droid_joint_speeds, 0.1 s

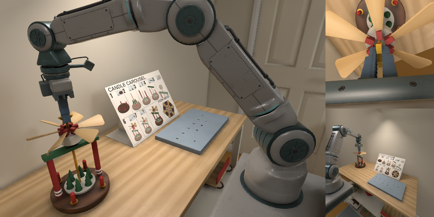R joints -32 35 -10 68 6 77 -46, 597 267 284, 1 0 -100, -93 36 -1, 8. Torso joints 546. Base. Camera 58 556 544, 51 -76 -40, -83 -56 -1

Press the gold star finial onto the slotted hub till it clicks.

[0.00, 0.02, 0.01, 0.01, 0.00, -0.03, 0.00, 1.00, 0.000, 0.000, 0.000, 0.00]
